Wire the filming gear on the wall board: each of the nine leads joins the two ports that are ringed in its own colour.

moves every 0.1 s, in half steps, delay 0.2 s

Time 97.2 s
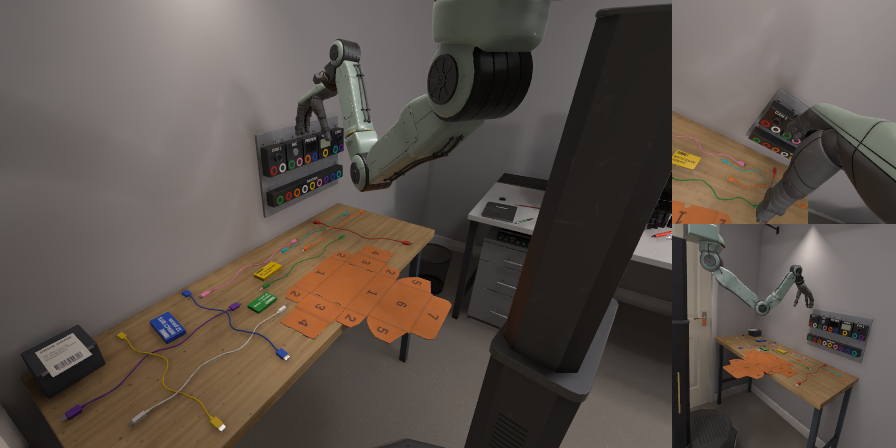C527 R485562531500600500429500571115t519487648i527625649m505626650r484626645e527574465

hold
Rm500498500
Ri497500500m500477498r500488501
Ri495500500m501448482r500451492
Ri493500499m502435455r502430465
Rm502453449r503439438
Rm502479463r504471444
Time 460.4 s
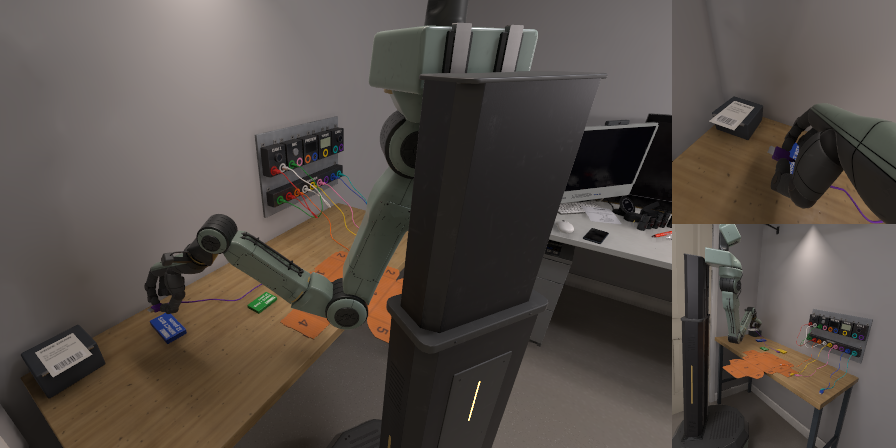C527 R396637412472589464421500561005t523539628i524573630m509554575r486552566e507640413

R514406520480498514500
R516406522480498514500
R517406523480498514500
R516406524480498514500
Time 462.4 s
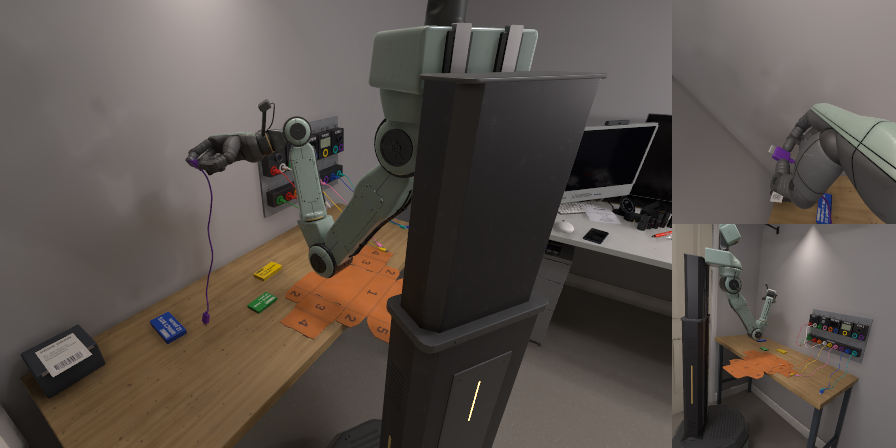C527 R423564445442534426421500562006t523538628i524573630m508554575r486552567e504630450

R570502574491510508500t502518491i504482489
R570500574492510506500t502521489i504479486
R572500573493510505500t502524487i505477484
R572502573495512506500t503526485i506475482
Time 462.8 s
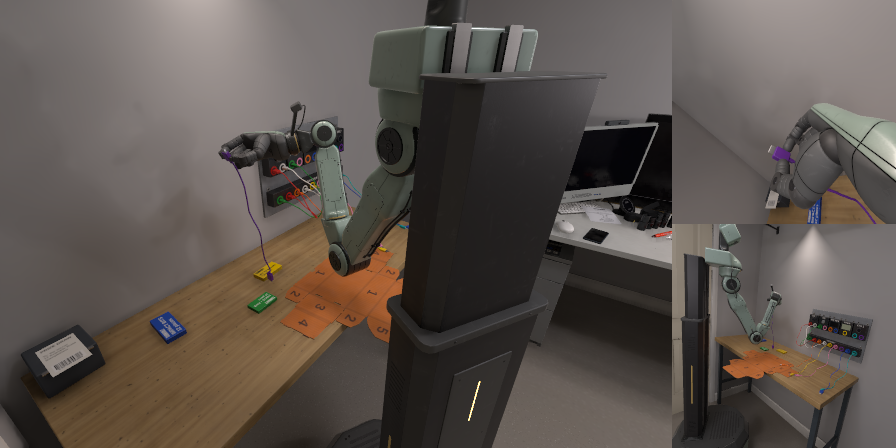C527 R438564462435526428426500567006t523538628i524573630m508554575r486552567e517632454

R573502571495514506500
R574500570496514505500t504529484i505472481
R576500571497516503500i506472481
R576500568499518502500
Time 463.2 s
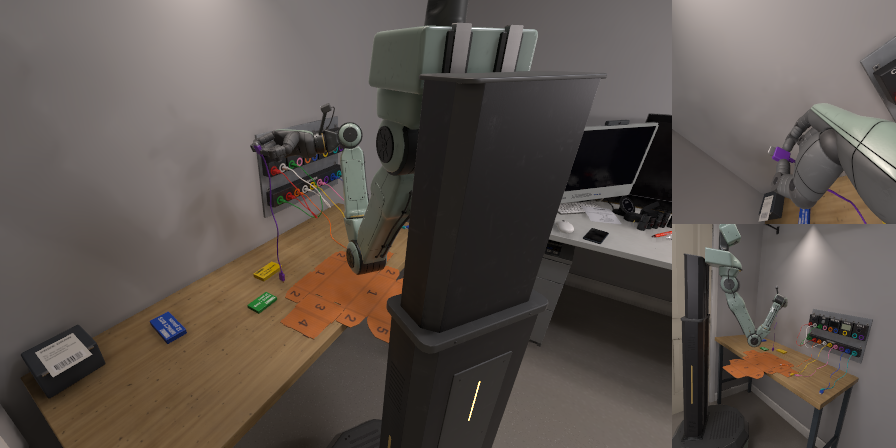C527 R454564478427520434433500574006t522539628i524573630m508554575r486551567e528633456

R577502567499518502500
R577502567499520502500
R578500565500522500500
R580500564498522499500i506471479
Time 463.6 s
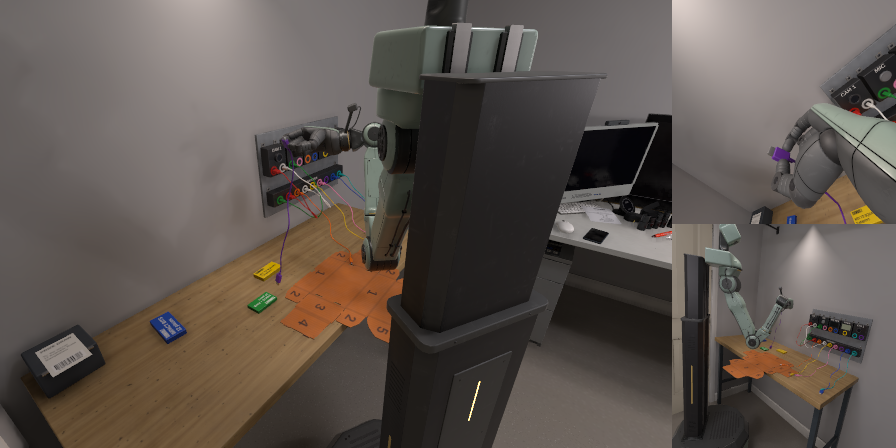C527 R471564494419517445444500583005t522539628i524573631m508554575r486551567e539633458

R580502564498522499500
R581502562500524500500
R581500560501526498500
R582500558501528498500
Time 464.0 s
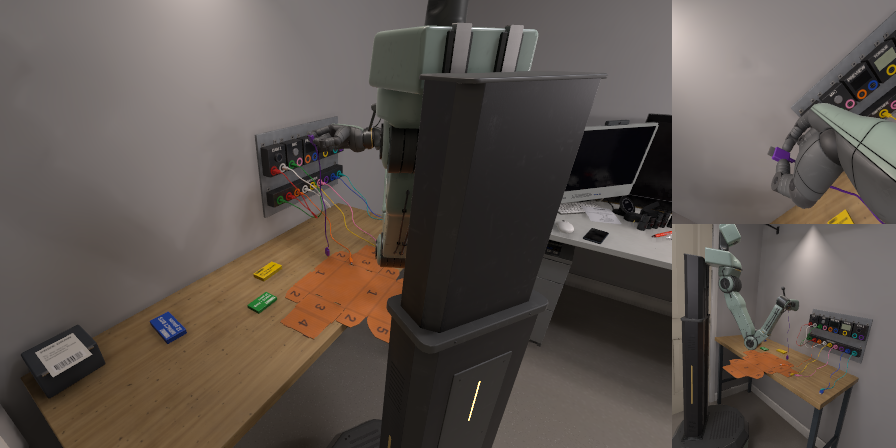C527 R489564509410517459459500591005t522539628i524573631m508554575r486551567e548632460

R583502556500528500500
R583504556500528500500
R585502555500530500500
R584502552500530500500
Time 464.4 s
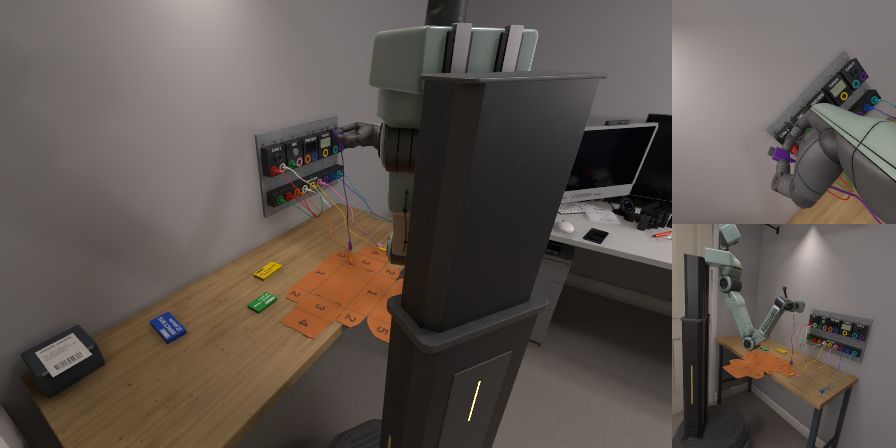C527 R507564522404517479478500598005t522539628i524573631m508554575r486551567e556630460

R584504552498530499500
R584504552498532499500
R586502551501534498500
R587502549501534498500
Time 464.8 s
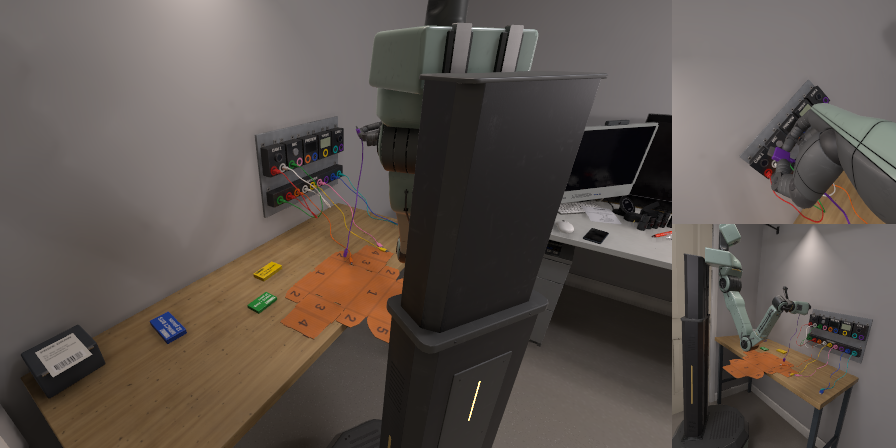C527 R526564535401517501501501600005t522539628i524573631m508554575r486551567e563629459

R586504548500532500500
R583504548500532500500
R577504546500530500500
R572502542498528499500
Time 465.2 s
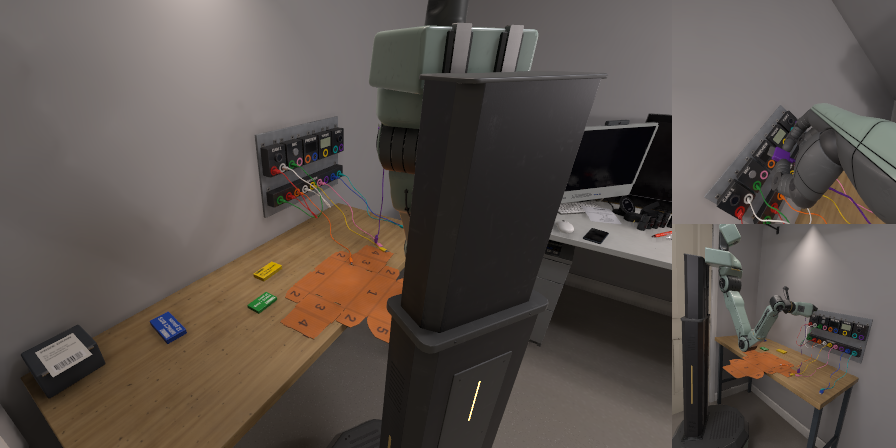C527 R546565546405517525525500597005t522539628i524573631m508554575r486551567e568628458

R564502537498526499500
R556502533500524500500
R549502529501520498500
R540504527501516498500
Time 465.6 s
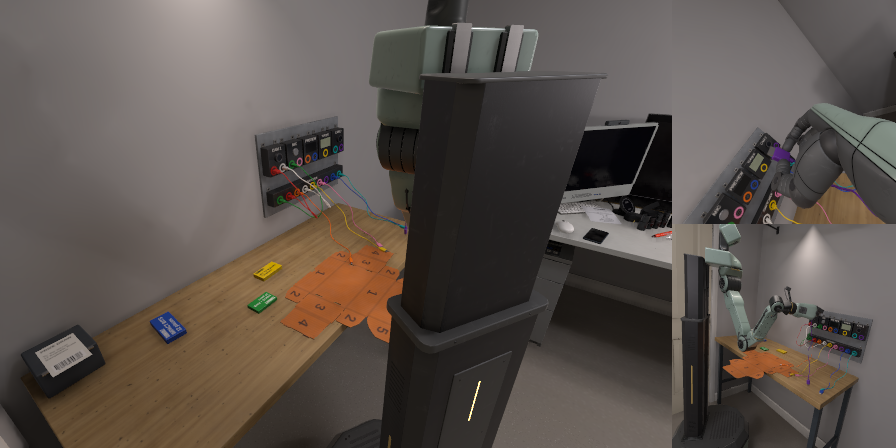C527 R562566556411517543543501590005t522539628i524573631m508554575r486551567e571627458

R527520526498514499500t505527485i506472480
R516536524497512495500t504523488i505475483m500501499r500501498
R504546520495510493500t503519490i504479486m500501498
R497552519497506495500t502516493i503483489r500501498
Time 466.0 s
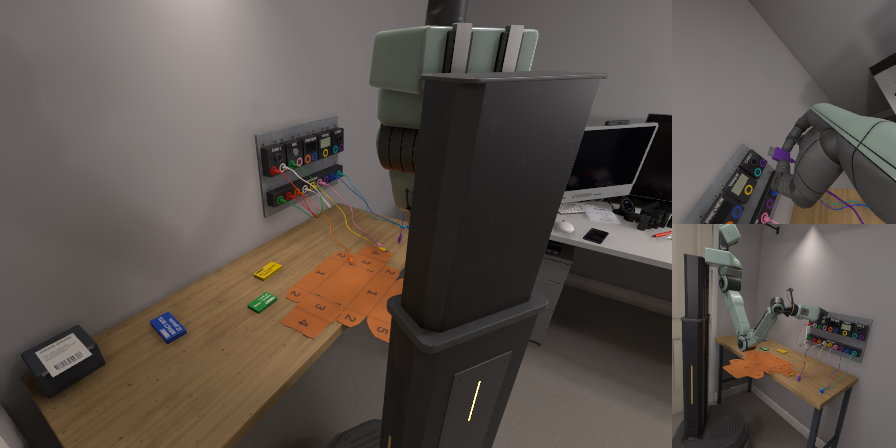C527 R570569562417518553553500585005t522539628i524572631m508554575r486551567e570627458

R488554516495504493500t502513495i503485491
R481556516494502492500t502515494i503484490m500499501r500500501
R476562519492500488500
R469572523488500484500t502513494i503485491
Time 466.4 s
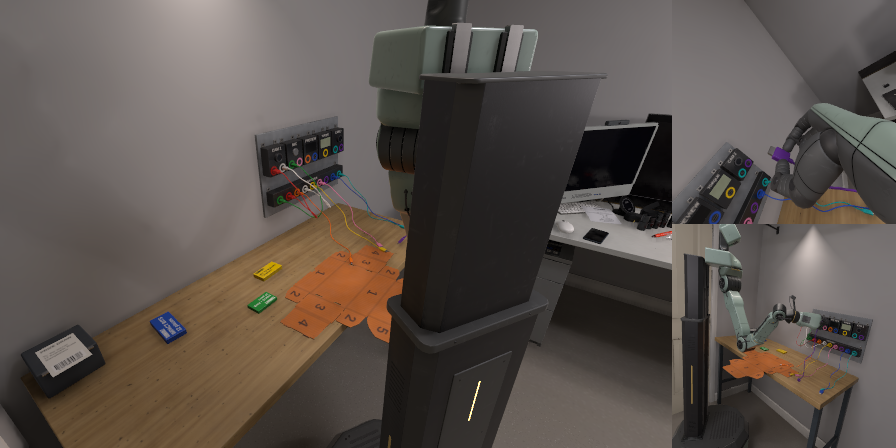C527 R569581566420525555557500582006t523538629i524572631m508555573r486552565e566630455

R462576528486500480500t502517492i504483489m500500501
R458578533486500477500t502520491i504480487
R457580534484502476500t502517493i504483489
R458580533481502476500t502519491i502480487
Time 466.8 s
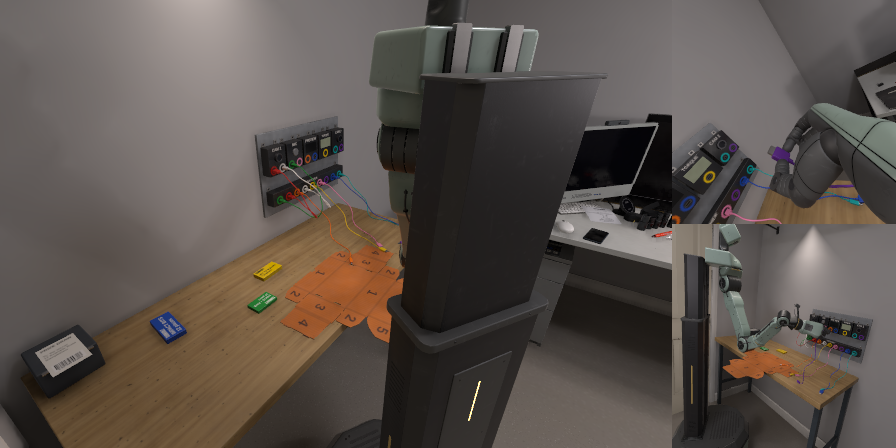C527 R562597572424540552556500583005t523539629i525572631m508554575r486552567e560632455

R458580533481500476500t503522489i503477484
R457580534484500476500t503525486i505475482
R454580534484500476500t504528484i507473480r500499501
R457574531484500478500t504529483i506472479
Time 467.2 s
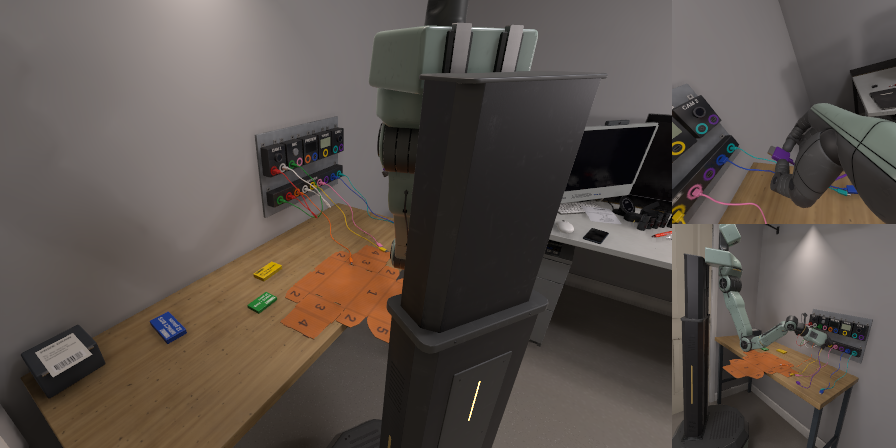C527 R553616579433559545556500583005t523539629i524572631m508554575r486552567e553632458

R474544520492502488500
R492512506498502496500
Rt503528484i506473480
Rt502524487i505476483m500500499r500501498
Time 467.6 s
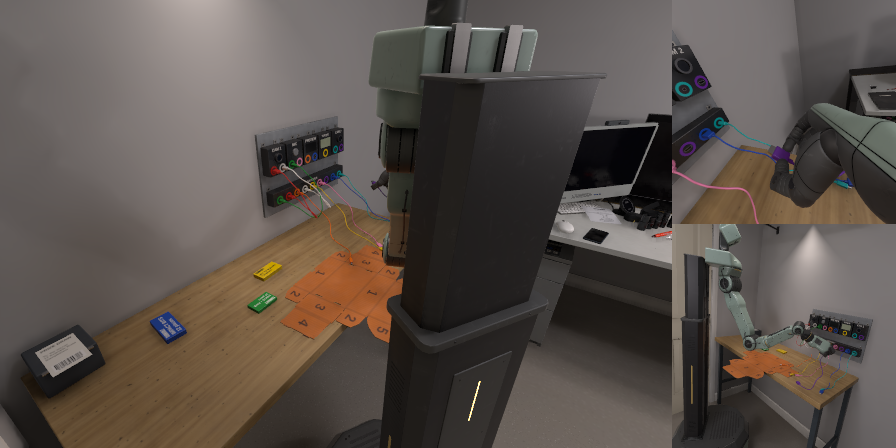C527 R546630585442571540557500582005t524539629i524572631m508554575r486551567e549632460

Rt501520490i504479487m500501497
R500500500t501516492i503483489r500501498
R489518509497500495500t501513494i502485491m500500499
R469550523492500488500m500499502r500500501
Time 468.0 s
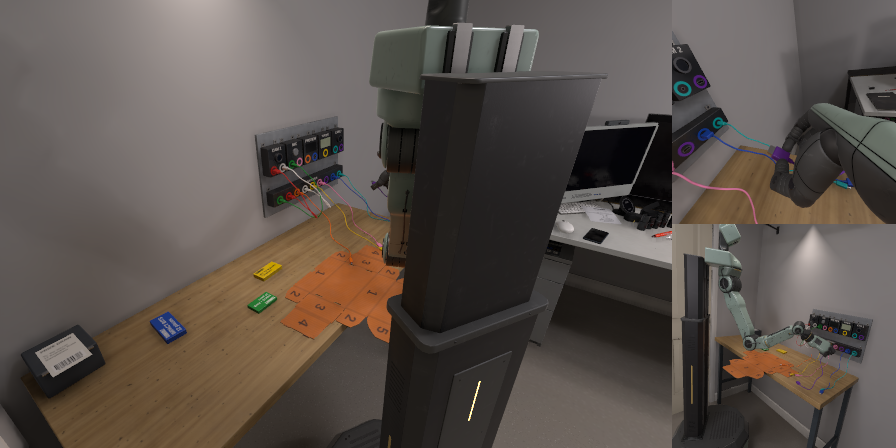C527 R546629584442571540557500582006t523539629i525572631m508555573r486552566e549632460

R453570536489500485500t501515493i503484490
R448576542489500485500
R448576542490500484500t502518491i504481488m500500501
R448574542490502484500t502521490i505479486
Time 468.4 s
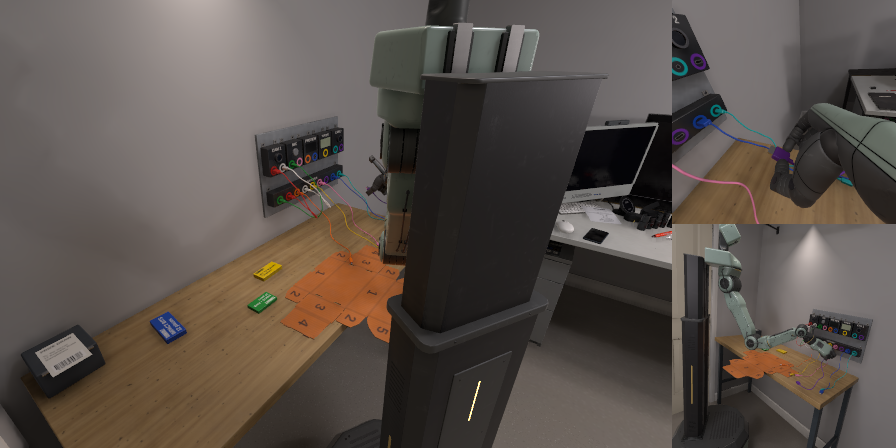C527 R539641590448578535557501582006t523538629i524572631m508554574r486552566e545630464

R446574541492502485500t502524487i505476483
R446574541492500485500t503527485i506474481r500499501
R452570537492500488500t504529483i507472479
R458562533495502490500t503531481i506471480
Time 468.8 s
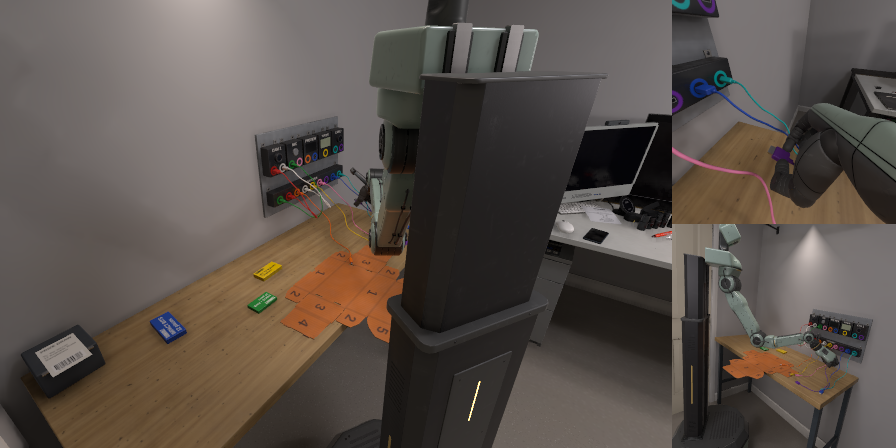C527 R528659599457586529557500582005t523539629i524572631m508554575r486552567e538625471

R466554524497502495500
R474544517498500496500
R480538514
R484534512
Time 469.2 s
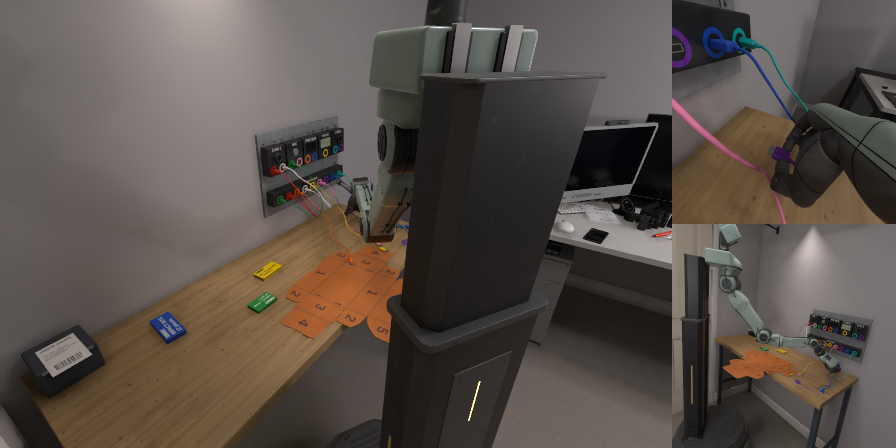C527 R519672605463589525557501582005t523539629i524573631m508554575r486551567e533619478

R488522508
R495510503
Rt504528483i506472481r500501499
Rt504525485i505474483
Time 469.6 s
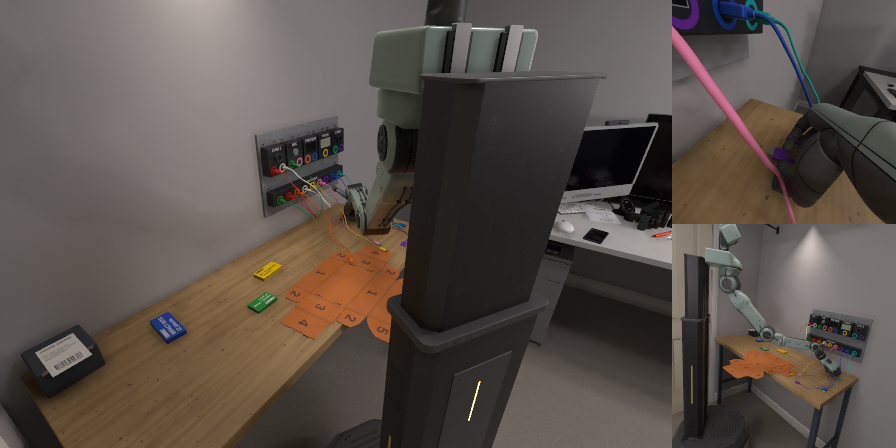C527 R516678608463590525557500582005t522540629i524573632m508554575r486551567e532616481

hold
Rt503523487i504477486m500500501r500499501
Rt502512493i502488492m500499506r500498505
Rt501499500i499502498m500497510r500498507
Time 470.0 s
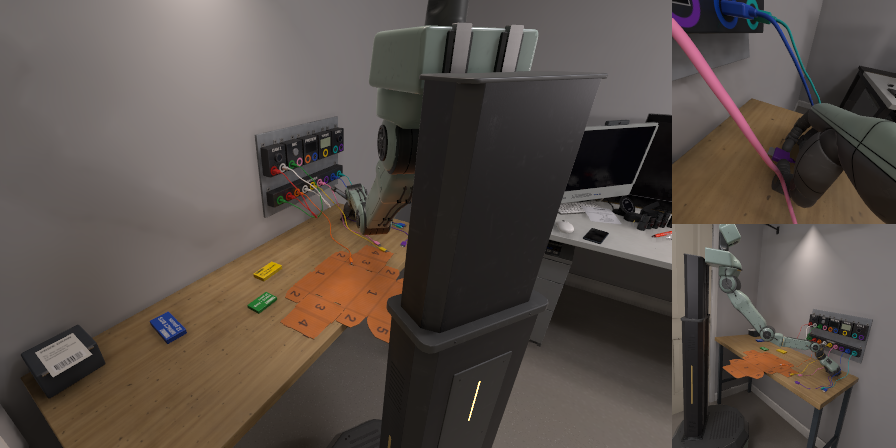C527 R516678608463590525557500582005t522539629i525572632m508554575r486552567e532616481

Rt501494501i499507499m500499509r501496509
R499500502t500493501i498508499m500500508r501498508
Rt500493501i498506500m500501505r500499506
Rt500498499i499502500
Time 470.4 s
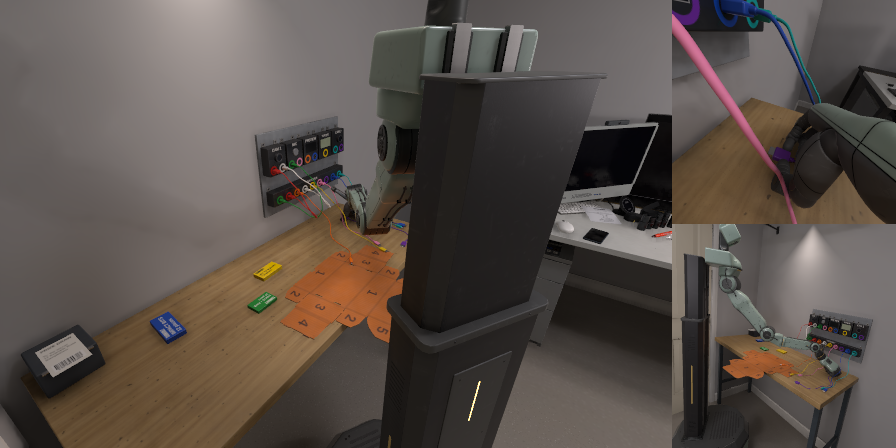C527 R516678607463590525557500582009t523536629i524577630m508552585r487548575e532616481

Ri500499500
R503490497
R509476492
R520472486
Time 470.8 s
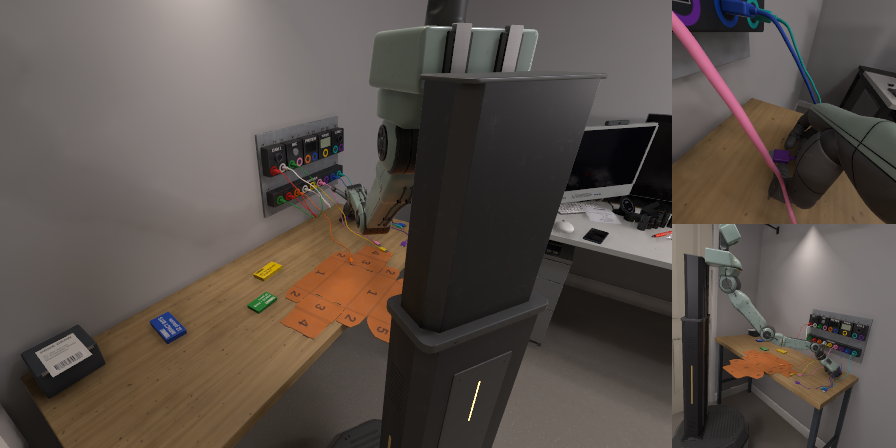C527 R516678608463590525557500582014t522533628i523580630m508553589r486548580e532617481

R531480479
R528490480
hold
hold
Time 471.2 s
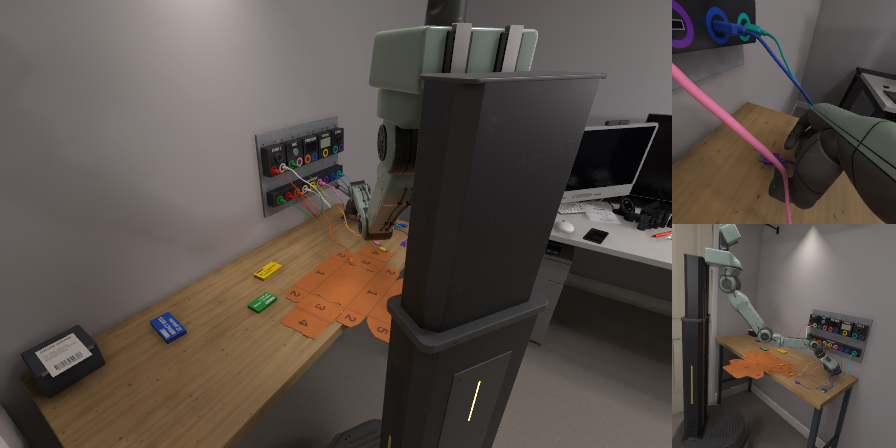C527 R521673604463590526557500582014t522533628i523579630m508553589r486548580e535621476

R499500502
hold
hold
R498504506500488500500t500503500i500497500
